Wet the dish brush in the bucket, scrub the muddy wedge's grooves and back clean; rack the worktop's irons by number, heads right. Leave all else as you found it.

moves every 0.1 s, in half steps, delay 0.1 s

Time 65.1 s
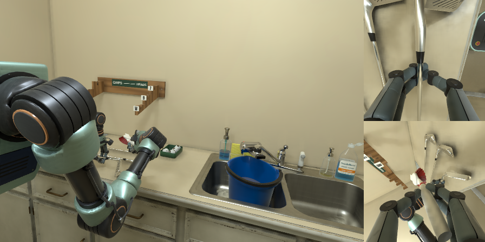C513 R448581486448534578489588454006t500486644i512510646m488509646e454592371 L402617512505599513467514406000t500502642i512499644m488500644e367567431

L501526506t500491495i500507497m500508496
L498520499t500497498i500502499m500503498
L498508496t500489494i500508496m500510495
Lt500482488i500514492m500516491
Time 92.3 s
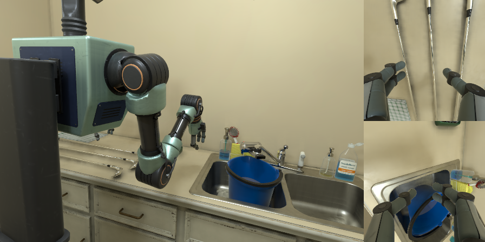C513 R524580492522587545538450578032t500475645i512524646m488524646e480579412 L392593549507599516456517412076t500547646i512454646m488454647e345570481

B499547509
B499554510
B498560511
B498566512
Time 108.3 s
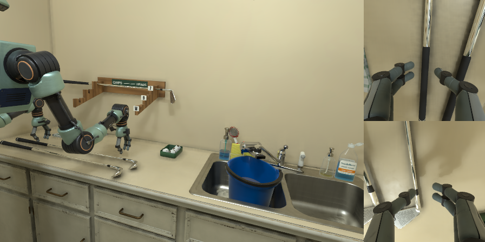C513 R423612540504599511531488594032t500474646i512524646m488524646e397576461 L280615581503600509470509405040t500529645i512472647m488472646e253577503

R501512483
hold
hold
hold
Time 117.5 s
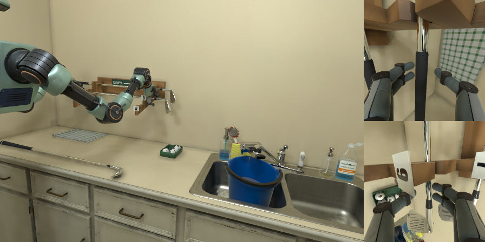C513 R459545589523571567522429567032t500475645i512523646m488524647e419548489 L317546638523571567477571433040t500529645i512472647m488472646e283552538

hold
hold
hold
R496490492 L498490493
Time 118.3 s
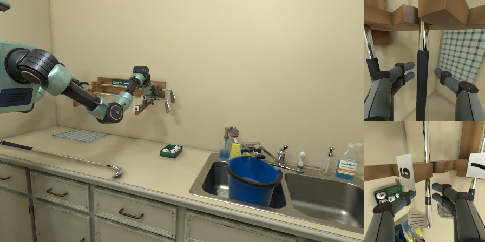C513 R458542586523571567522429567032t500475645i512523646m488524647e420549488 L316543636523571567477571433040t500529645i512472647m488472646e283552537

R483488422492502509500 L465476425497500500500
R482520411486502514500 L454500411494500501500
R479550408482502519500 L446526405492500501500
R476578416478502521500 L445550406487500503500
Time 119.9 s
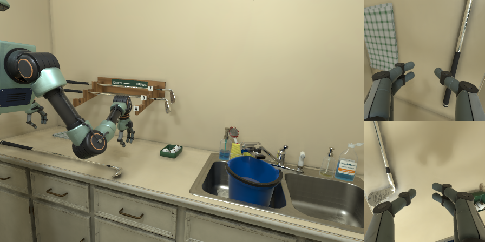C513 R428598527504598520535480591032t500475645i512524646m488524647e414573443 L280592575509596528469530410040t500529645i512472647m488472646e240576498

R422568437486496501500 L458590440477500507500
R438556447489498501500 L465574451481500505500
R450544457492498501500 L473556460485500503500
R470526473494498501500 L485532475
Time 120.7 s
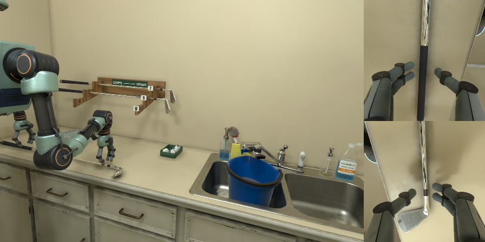C513 R408616511503600509532491594032t500475645i512524646m488524647e388581433 L269616560503600508468508406040t500529645i512472647m488472646e231575487

hold
hold
hold
R501500498
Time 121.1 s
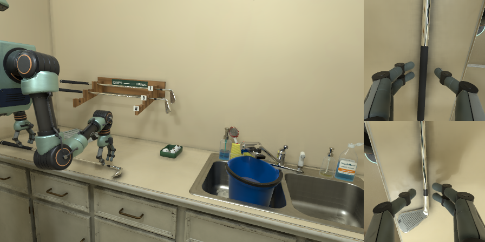C513 R408616511503600509533491594032t500475645i512524646m488524647e388581432 L269616560503600508468508406040t500529645i512472647m488472646e231575486

R503500500
L501498498
R501498498 L501498498
hold
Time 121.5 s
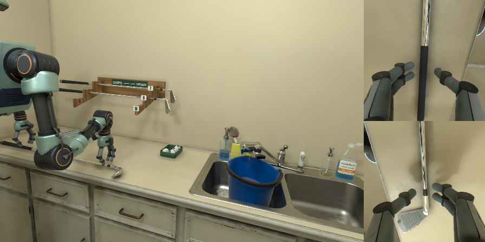C513 R409616511503600509533491594032t500475645i512524646m488524647e388581433 L269616560503600508468508406040t500529645i512472647m488472646e231575486

hold
R502508501497500500500t500505500i500495500m500495500 L502508501497500500500t500495500i500505500m500504500
R505520504493500502500 L503520505493500502500
R505530507490500502500 L505530507490500502500i500505500m500504500
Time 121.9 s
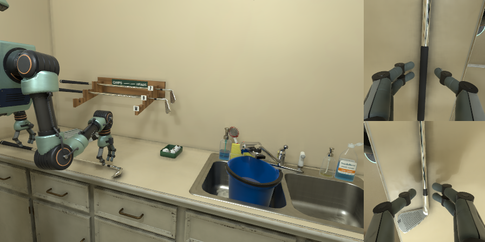C513 R409617511503600508532492594031t500475645i512523646m488523646e388581433 L270616560503600507467508406038t500528645i512473647m488473646e232575487

R503532505489500504500t500505500i500495500m500495500 L506532505489500504500t500495500i500505500m500504500
R502526501492500504500t500505500i500495500m500495500 L503524500t500495500i500505500m500504500
R500516497496500502500m500495500 L501514498496500502500i500505500m500504500
Rt500505500i500495500m500495500 L498506496t500495500i500505500m500504500
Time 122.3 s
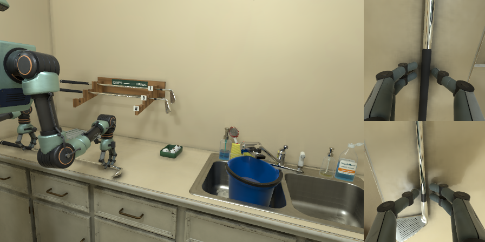C513 R410623513500600501533499595018t500482645i512517647m488517647e388581437 L271623561501600501467501405026t500522645i512479647m488478646e239577489

R500500497t500504500i500495500m500495500 Lt500496500i500505500m500504500
Rt500504500i500495500m500495500 Lt500495500i500505500m500504500
Rt500504500i500495500m500495500 Lt500498500i500505500m500504500
Rt500504500i500495500m500495500 Lt500501500i500501500m500504500
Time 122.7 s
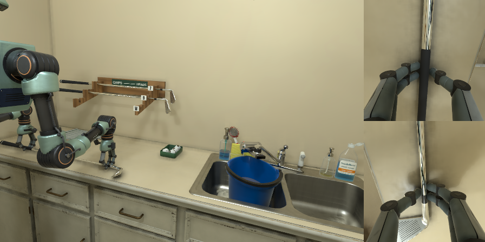C513 R410624512500600500533500595008t500487645i512511647m488511647e388581437 L270623561500600500467500405017t500517645i512484647m488482646e239577489

Rt500499500i500495500m500495500 Lm500504501
Rt500501500i500499500m500499500 Lt500499499i500501499m500499500
Rt500510495i500493496m500493496 Lt500488496i500508497m500506498
R500498497t500521490i500487493m500487493 L500496497t500479491i500516494m500513494
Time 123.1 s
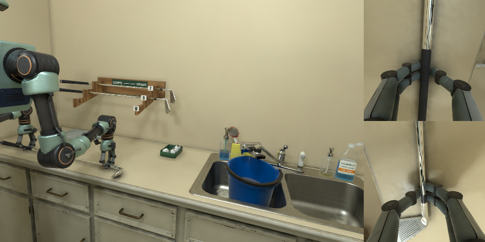C513 R410623513500600501533499595004t500487646i512508647m488508647e388581438 L270623561500600500467500405016t500519646i512485647m488485647e239577489

R500490497501500498500t500527485i500481490m500481490 L501488498503500500500t500473487i500521491m500519492
R500474500507500498500t500523487 L501474498507500498500m500519491
R502458501511500496500 L501460498511500496500t500477488i500521491
R507442503515500494500i500486493m500486493 L506444505515500494500m500519492
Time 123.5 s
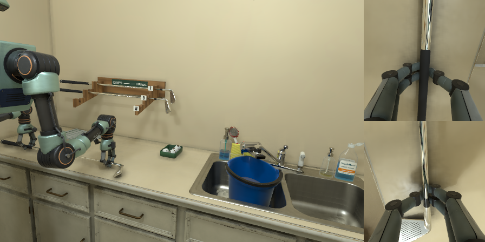C513 R410622513501600502533498594000t500498641i512502644m488502644e388581437 L271621561501600502467502405009t500513644i512487646m488486646e238577488

R516430513519500492500 L514430511518500494500t500489494i500512495
R526418521522500492500 L525420520522500492500t500513507i500495504m500494505
R536408535525500492500t500516490 L534412531525500492500i500497504m500496505
R541406538525500492500 L541410536525500492500i500499503m500497504
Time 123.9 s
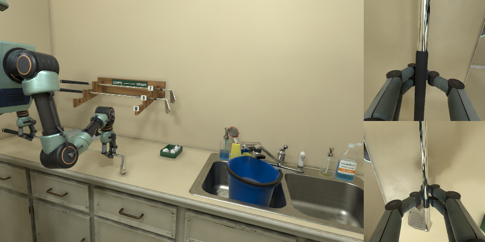C513 R413609516506599515532484593000t500497641i512501644m488501644e394580435 L273608564505599515468515407000t500502640i512497643m488496643e234575489

R544404541528500491500 L544406538526500490500t500505502m500502501
R542404540526500493500 L544406538526500490500t500496499i500502499m500502499
R541406538525498492500 L541410536525500492500t500485493i500509495m500509495
R542404540526498490500 L541408538525500492500t500477488i500516491m500515492
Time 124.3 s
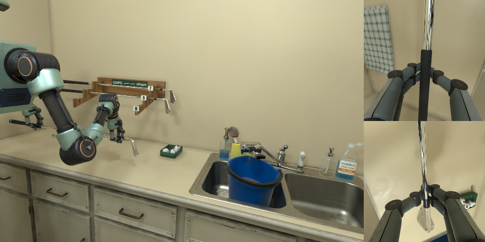C513 R422590525511594532531466589000t500498641i512501644m488501644e411574437 L282590572511594532469534411002t500513646i512495647m488494646e240576496

R544406541526500490500 L541408538526500490500t500478487i500517490m500516491
R544404541525500492500 L542408540526500490500t500482490i500515492m500514493
R544404544525500492500 L542408540525498492500
R543410542523500493500 L543412542523498493500
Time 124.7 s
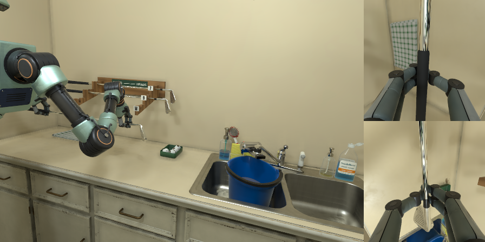C513 R431571534517586548527449582000t500498641i512501644m488501644e427564440 L291571581517586548472551419000t500503641i512499644m488499643e253577504

R545410547523500493500 L543410545523500493500
R544416554521498494500 L545416552519500495500
R544426564518498494500 L543426561517500495500m500513493
R542442572514500496500 L542442572514500496500
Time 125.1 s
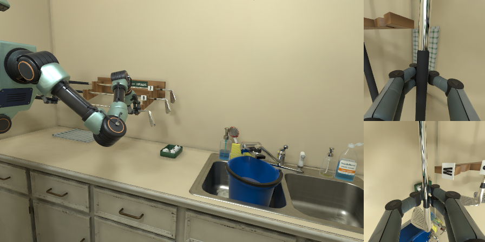C513 R441554544520577560525436573000t500497641i512501644m488501644e435556446 L301553591520577560475564427000t500503642i512500644m488499643e272573513

R540458581511500496500 L537462581511500496500
R531476579 L532480578508500496500
R522488565505502497500 L522492565
R512494543 L513496544504500498500
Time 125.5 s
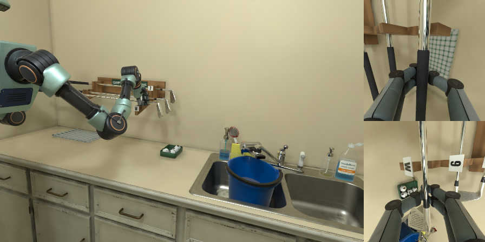C513 R450545561521572566523431568000t500497641i512501644m488501644e430557464 L310545608522572566477569432000t500503642i512500644m488499643e282566523

R505496519 L504498521
R500494503501500498500 L500498503
hold
hold
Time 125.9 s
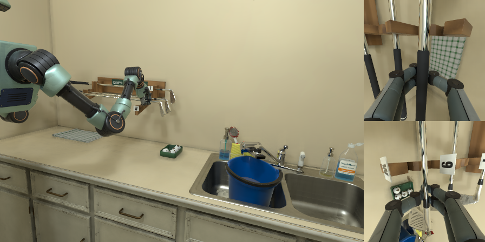C513 R452545568522571567523430567000t500497641i512501644m488501644e427557470 L312545614523571567477570433000t500503642i512500644m488499643e283564525

hold
R496498499
hold
hold
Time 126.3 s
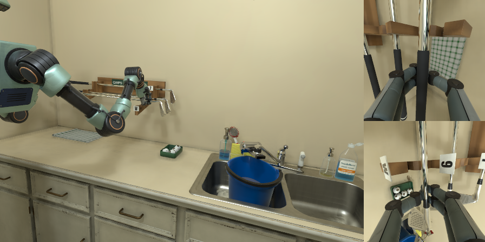C513 R452545568523571567523429567000t500497641i512501644m488501644e427557470 L312545614523571567477571433000t500503642i512500644m488499643e283564525

L495498496
L494498498
hold
hold
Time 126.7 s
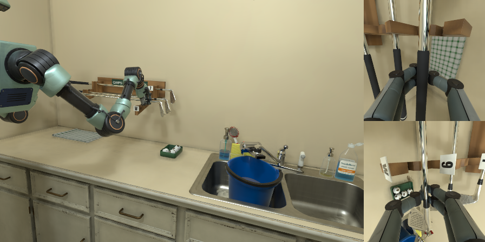C513 R452545567523571567523429567000t500497641i512501644m488501644e426557470 L312545614523571567477571433000t500503642i512500644m488499643e282564525

hold
R498504499 L499506502
R498512499 L499518504
R497524500 L501530506
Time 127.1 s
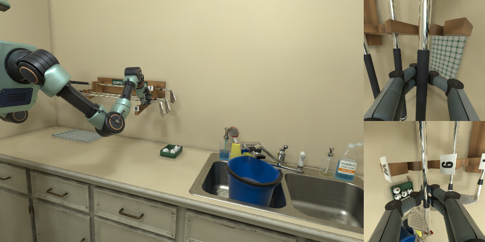C513 R452546568523571567523429567000t500497641i512501644m488501644e426557470 L312545615523571567477571433000t500503642i512500644m488499643e282564525

R497530500 L499536504
R498534499 L499540502
R498532496 L497540500
R498526496 L497534497
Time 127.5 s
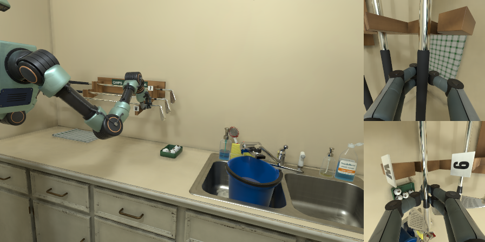C513 R452552568522571567523429567000t500497641i512501644m488501644e425560468 L312553616523571567477570433000t500503642i512500644m488499643e281566522

R495520496 L495526496
R497510497i500487493 L497516497
hold
hold
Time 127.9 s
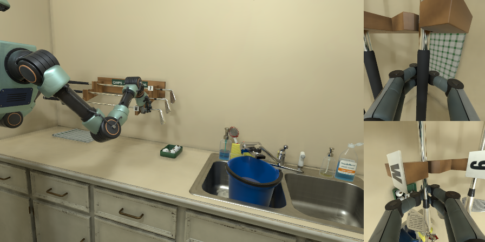C513 R452557568523571567523429567000t500497641i512501644m488501644e424562465 L312559616523571567477571433000t500503642i512500644m488499643e280569519

hold
Rm500487493
Lt500486492i500512494m500511495
R494494498 Lt500492496i500507497m500506498
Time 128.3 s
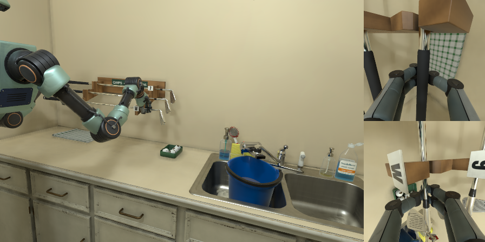C513 R452558568523571567523429567000t500497641i512501644m488501644e424562465 L312559616523571567477571433000t500503642i512500644m488499643e280569519

Lt500498499i500503499m500501500
Lt500504501i500498501m500497501
R497494497 Lt500505502i500497502m500496502
Lt500504501m500497501
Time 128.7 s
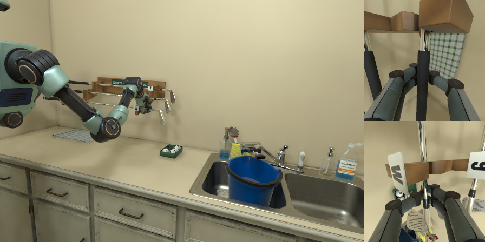C513 R452557568523571567523429567000t500497641i512501644m488501644e423562465 L312559616523571567477571433000t500505643i512499645m488498645e280569519

R497496497 Lt500503501i500498501
R497498497t500508495i500495497m500495497 Lt500506501i500493501m500494501
R497500497t500491501i500511501m500511501 L497500497t500515501i500483501m500484501
R497500497t500479504i500516502m500516502 L497502497t500520501i500479500m500478501
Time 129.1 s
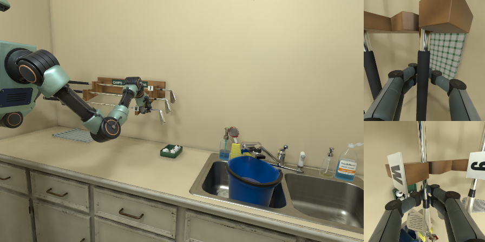C513 R452557568523571567523429567000t500497642i512501644m488501644e423562465 L312559616523571567477571433000t500510644i512495646m488494646e280569519

R497500497t500479504i500517502m500517502 L497504497i500480500m500481500
R497502497i500516502m500516502
Li500494500m500495500
Rm500506501 L498500499
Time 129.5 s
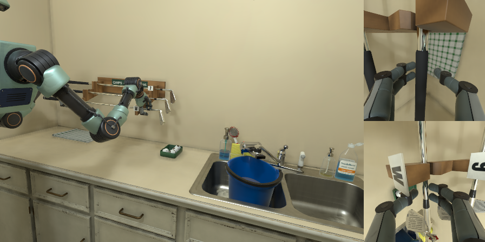C513 R452558568523571567523429567024t500477645i512518646m488518646e423562465 L312560616523571567477571433038t500529645i512474647m488473647e280569518

hold
hold
hold
R496488489 L496490492
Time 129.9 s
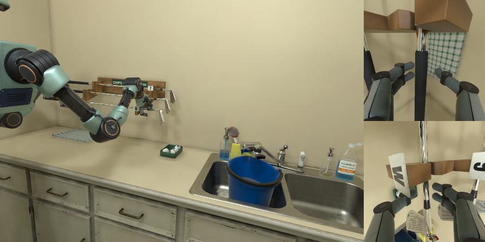C513 R452558568523571567523429567032t500475646i512524646m488524647e423562465 L312560616523571567477571433040t500530645i512472647m488472647e279569518

R492478481 L494480485
R488460467 L490466471
R485444455 L486458460
R481432441 L480458445
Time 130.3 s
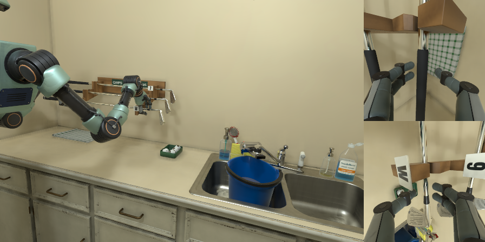C513 R451554565523571567523429567032t500475646i512524646m488524647e425561463 L311557614523571567477571433040t500530645i512472647m488472647e280569518

R477430433 L477468433
R476430429 L472480420
R476434431 L470490414
R480448445 L470496414
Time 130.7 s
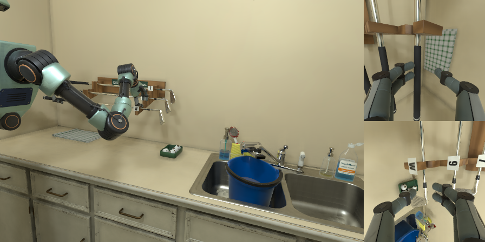C513 R447541553523571567523429567032t500475646i512524646m488524647e436553455 L307550601523571567477571433040t500530645i512472647m488472647e279572514

R486464463 L472498420
R491482482 L477498443
L483500461
L491500482
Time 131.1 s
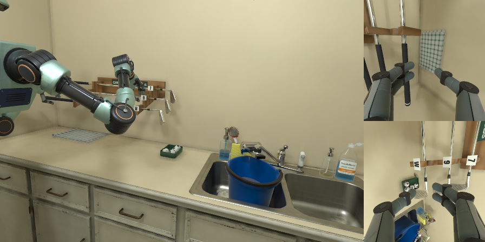C513 R444533544523571567523429567032t500475646i512524646m488524647e444545448 L302550585523570567477571433040t500530645i512472647m488472647e278576505

hold
hold
hold
hold
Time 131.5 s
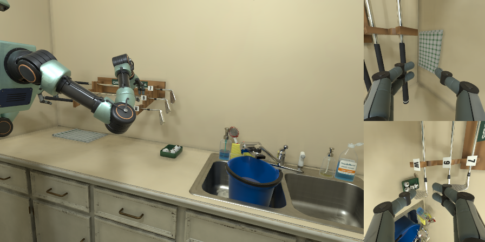C513 R444533545523571567523429567032t500475646i512524646m488524647e444545448 L301550583523571567477571433040t500530645i512472647m488472647e277576504

L497498497
hold
hold
hold
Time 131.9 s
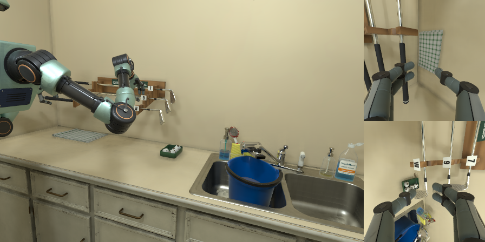C513 R444533544523571567523429567032t500475646i512524646m488524647e444545448 L301550583523571567477571433040t500530645i512472647m488472647e277576504

hold
hold
hold
hold
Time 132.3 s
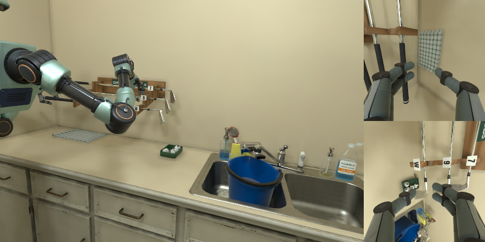C513 R444533545523571567523429567032t500475646i512524646m488524647e444545448 L301550583523571567477571433040t500530645i512472647m488472647e277576504

hold
hold
hold
hold
